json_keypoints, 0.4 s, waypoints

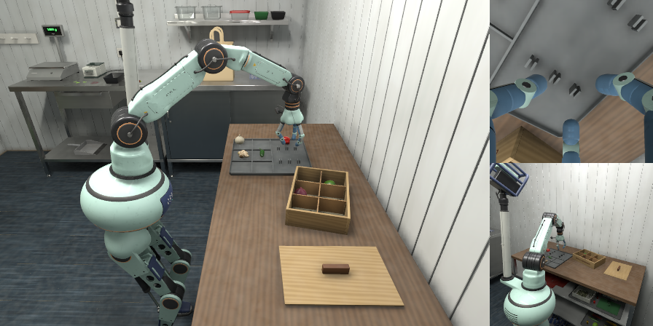R 589 216 101, 5 2 -100, 99 13 5, 52, tips 0 -34 147, 30 17 147, -30 17 146. Base. Camera 405 -1005 673, -1 87 -49, 100 1 -1
{"arm": {"points": [583.1, 213.4, 221.2, 553.0, 211.5, 99.5, 624.7, 220.6, 103.1], "thumb": [0.0, -34.2, 146.6], "index": [29.7, 17.1, 146.6], "middle": [-29.6, 16.7, 146.3]}, "base": [0.0, 0.0, 0.000]}

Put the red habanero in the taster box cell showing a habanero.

{"arm": {"points": [574.1, 370.5, 208.1, 547.8, 377.9, 86.0, 618.6, 372.3, 91.1], "thumb": [0.0, -33.8, 146.5], "index": [29.4, 17.0, 146.5], "middle": [-29.8, 16.7, 146.2]}}
